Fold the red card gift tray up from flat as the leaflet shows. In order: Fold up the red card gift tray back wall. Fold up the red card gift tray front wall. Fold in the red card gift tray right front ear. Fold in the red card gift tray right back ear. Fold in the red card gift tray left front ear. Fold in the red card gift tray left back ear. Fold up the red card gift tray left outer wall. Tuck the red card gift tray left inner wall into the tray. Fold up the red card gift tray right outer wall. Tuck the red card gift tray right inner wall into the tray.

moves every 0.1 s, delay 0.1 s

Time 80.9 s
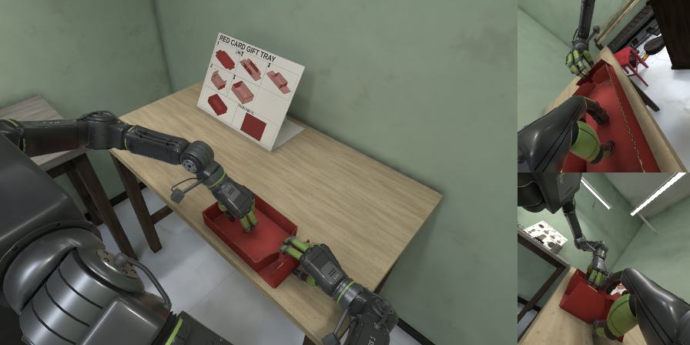C543 R522667353446558561461418543056t515510624i523580625m506581625r490541566l479539560e520625265 L490675383510599510419502558036t515479624i524428625m506428625r490460566l479461559e397625422

R495482506509500508500t500502501
R491479510506500506500t501507501
R487479514t500509501i500502500m500502500
R483482518501499501500t501515500
R486486516499499499500t501507501i500502500m500502500 Li503484501
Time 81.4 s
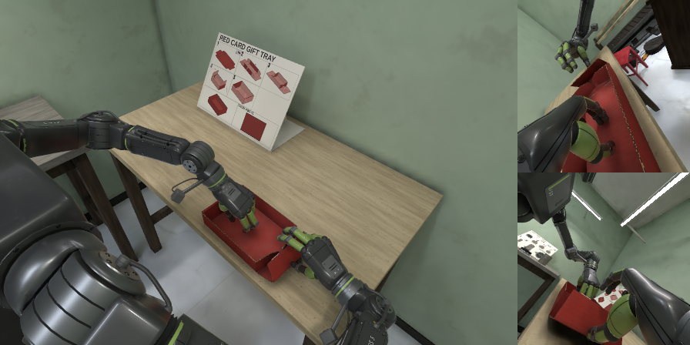C543 R519657356442550565467414537065t514502624i523582625m506582625r490541566l479539560e521624263 L490675383510599511419502558035t515479624i523430625m506428625r490460566l479461559e397625422

R498491502498500498500i500503500m500503500 Li503483502
R512498487497500497500t501498500i500505500m500504500 Li503483502
R520510480497500497500 Lt500500501
R517522483497500498500
R507528492
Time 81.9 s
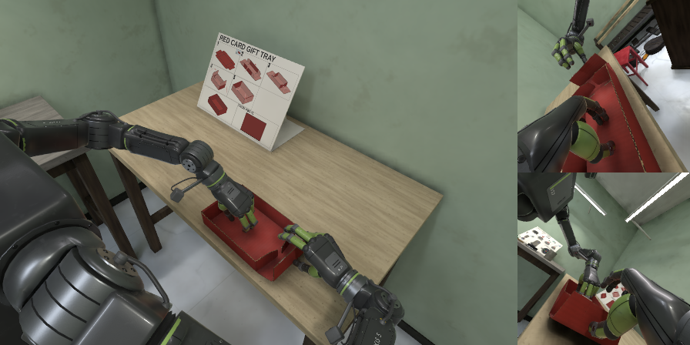C543 R523659352445556562462417542064t515507624i523587625m506586625r490541566l479539560e522621262 L490675383510599511418502558036t515479624i524428625m506428625r490460566l479461559e397625422

R499525501
R498514503t500499500
Li503483502
Lt501500499
hold
hold
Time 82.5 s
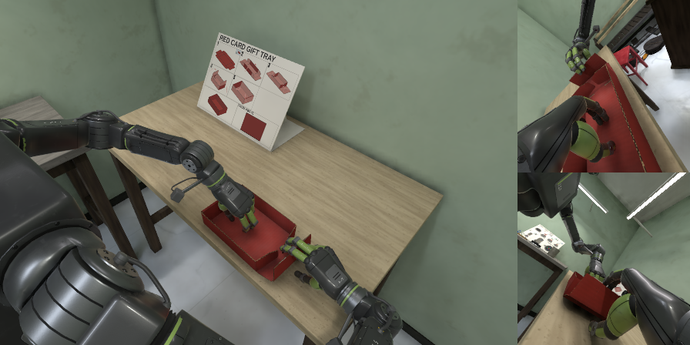C543 R524667351445557561462418542064t515508624i523587625m506586625r490541566l479539560e520625265 L490675383510599511418502558036t515479624i524429625m506428625r490460566l479461559e397625422

hold
R501501500 Li503482501
Rt499498500
Li503481501
Rt499496500
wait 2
R495501508t499496500 Li503481501
R487500519500499500500t499495500
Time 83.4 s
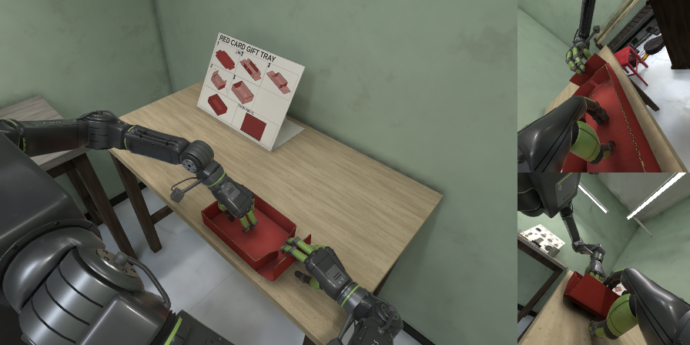C543 R524667352445557561462418543063t515508625i523587625m506586625r490541566l479539560e520625265 L490675383510599511418502558036t515479624i524428625m506428625r490460566l479461559e397625422

R484494521502498501500
R487486516504499503500 Li503480501
R491481511504500504500t500499499
R492481509504500504500t500503500
R492485508503500503500
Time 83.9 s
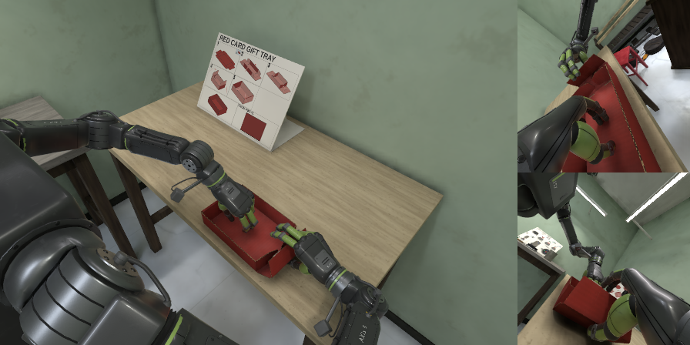C543 R517662359443553562464415539069t514502624i523587625m506586625r490541566l479539560e520626267 L490675383510599510419502558036t515479624i524428625m506428625r490460566l479461559e397625422

R493491508t501503500i500498500m500498500
R496496506500500500500t501509500i500496500m500497500l500500499
R498499503499500499500t501510500m500497500r500500499 Lt500500501
R499501501t500510500i500497500m500496500r500500498l500500498 Li502480502
R500502500498500498500t500509500i500496500m500496500
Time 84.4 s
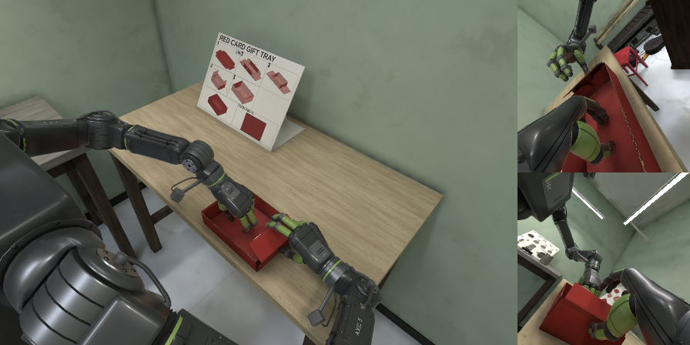C543 R514658362442551563465414538060t515508624i523583625m506583625r490541565l478539559e521626266 L490675383510599510419502558036t515479624i524428625m506428625r490460566l479461559e397625422

R500503500i500496500m500496500r500500498l501501498
R501503499498500499500t501507500i500496500m500496500
R501503499498500499500t501507500i500496500m500496500 Li503480501
R501502500498500498500t501506500i500496500m500496500
R501503500t501506500i500496500m500496500
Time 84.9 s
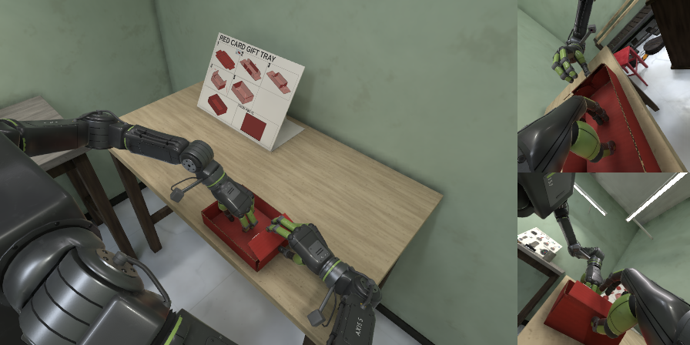C543 R515660362443555561463417541045t515517624i523577625m506577625r490541563l479540557e521625266 L490675383510599510419502558036t515479625i523428626m506428625r490460566l479461559e397625422

R501503499499500499500t500506499i500496499m500496499 Li503479500
R501502500499500499500t500506499i500496499m500496499
Rt500505500i500496500m500496500
hold
Rt500505499i500497500m500497500
